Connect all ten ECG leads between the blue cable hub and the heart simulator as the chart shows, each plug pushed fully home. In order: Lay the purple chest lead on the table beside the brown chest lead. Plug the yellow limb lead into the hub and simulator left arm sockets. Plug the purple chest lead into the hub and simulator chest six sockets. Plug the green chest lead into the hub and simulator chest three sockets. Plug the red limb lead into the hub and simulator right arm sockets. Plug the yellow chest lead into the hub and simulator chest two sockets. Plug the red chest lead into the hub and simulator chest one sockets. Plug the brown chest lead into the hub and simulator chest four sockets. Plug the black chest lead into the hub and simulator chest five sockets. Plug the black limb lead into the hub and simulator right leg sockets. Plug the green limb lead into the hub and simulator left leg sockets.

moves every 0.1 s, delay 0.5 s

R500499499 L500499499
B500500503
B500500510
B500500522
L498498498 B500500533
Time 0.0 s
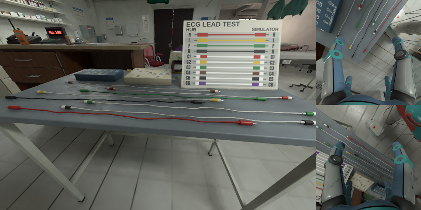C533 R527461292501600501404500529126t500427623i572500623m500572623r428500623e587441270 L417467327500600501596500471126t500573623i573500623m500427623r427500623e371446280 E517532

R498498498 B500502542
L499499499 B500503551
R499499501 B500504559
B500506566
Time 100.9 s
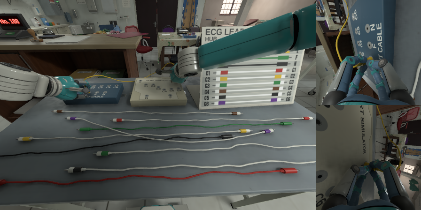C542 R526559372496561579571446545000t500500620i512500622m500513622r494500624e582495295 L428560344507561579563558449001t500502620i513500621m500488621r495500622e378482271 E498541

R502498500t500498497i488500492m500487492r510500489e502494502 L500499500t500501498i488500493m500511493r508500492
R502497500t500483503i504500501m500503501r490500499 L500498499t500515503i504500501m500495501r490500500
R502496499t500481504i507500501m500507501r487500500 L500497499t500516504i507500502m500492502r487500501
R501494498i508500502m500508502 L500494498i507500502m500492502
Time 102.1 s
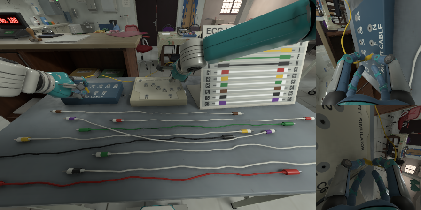C542 R527554368497563578571447546028t500480623i522500623m500521623r480500623e585491295 L427555339507563577563557447028t500520624i521500624m500478623r481500623e376477269 E498541

R501486491 L500493496
R502475481499499499500 L500488492500501501500
R508472473496493494500 L499484489496505506500
R516478467492487487500e524467499 L500484488491511512500e503467503
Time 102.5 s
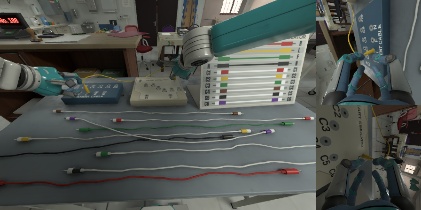C542 R527549363497563578571447546029t500479624i522500623m500521623r479500623e590487295 L427549335507563577563557447029t500521623i521500623m500479623r479500623e372472265 E498541

R526485463488482481500e526461497 L501482488487516517500
R533492460484477477500e526459494 L502482487484519521500
R537498458481473474500e524460492 L505488483481522524500e509473507
R539502457480472472500e518464491 L510496481479524526500e532462524
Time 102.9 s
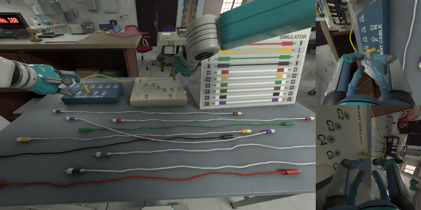C542 R527543358496564577570447548029t500479624i522500623m500522623r479500623e592484295 L427547333507564577561558446029t500521623i521500623m500478623r479500623e371471264 E498541

R540504457480470469500e511468492 L512506483478526528500e547465536
R543507458478468468500e505473495 L513510489478527530500e552479537
R541510458478468468500e499480498 L514518488477526529500e547501534
R539511459478468468500 L512518489477527529500e548509532
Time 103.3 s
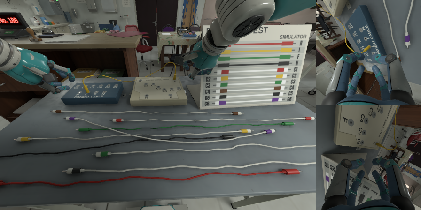C542 R539538342497578562535443574029t500479624i521500623m500522623r479500623e604469293 L427540327504579561528557423029t500521623i521500623m500478623r479500623e374454267 E498541

R536516461479470469500 L511519490478526528500e551514529
R534520464480471470500 L510519492479525527500e553517525
R530524468481474473500 L508519493481523524500e549519519
R525526472483477476500 L506517494483520521500
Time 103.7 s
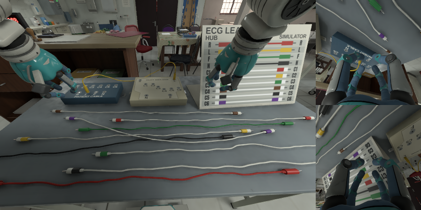C542 R556541323514592537475467591029t500479624i521500623m500522623r479500623e609455290 L431544320485593534476530408029t500521623i521500623m500478623r479500623e390443278 E498541

R520525477487482481500 L505514495487516517500
R516521482491486487500 L504512496491512512500e520521505
R509511489496493493500 L502506497495506507500e508513502
R502502495499498498500
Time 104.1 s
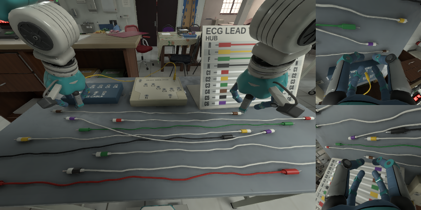C542 R572549307542588522433514573029t500479624i521500623m500522623r479500623e604453292 L435553316456589516440484422029t500521623i521500623m500478623r479500623e412449291 E498541

hold
hold
R515503502500500500500
R527507505e528508491 L497500500
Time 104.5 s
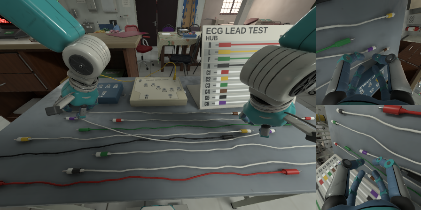C542 R581560298558579519425543550029t500479624i521500623m500522623r479500623e596461296 L436559314440579512431457441029t500521623i521500623m500478623r479500623e426458295 E498541

R528509505e529511489 L481507500e481508498
R522509503500499500500 L466514500e468516496
R514509503e519513491 L468516500e470518494
R511511502e516516492 L480514499e479518495
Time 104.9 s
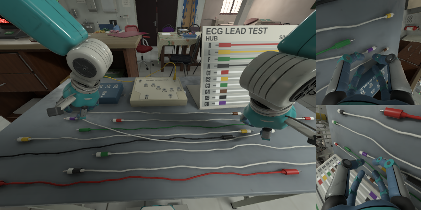C542 R581560298558579519425543549029t500479624i521500623m500522623r479500623e595463297 L436560314439579512432456441029t500521623i521500623m500478623r479500623e427460295 E498541

R509509500 L493507500e489513497
R505506499t500505500i495500500m500496500r504500500 L497505499t500496500i496500500m500504500r505500500e497508499
R499503499t500506500m500495500r505500500 L499503499t500495500i495500500m500505500
R497503498t500506499i495500500m500496500r505500500 L502503499t500495500i495500500m500505500r506500500
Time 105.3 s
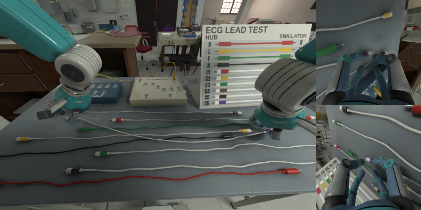C542 R592564300558579520424544549029t500479624i521500623m500522623r479500623e605465293 L427563315439579511432456441029t500521623i521500623m500478623r479500623e420462294 E498541

R498503498t500506499i495500500m500496500r506500499 L504502499t500495500i495500500m500504500r506500500
R499502499t500506500i501500501m500502501r505500500 L502502499t500495500i501500501m500499501r506500500
Rr505500500 Lt500495500r506500500
Rt500505500r505500500 Lt500495500r506500500
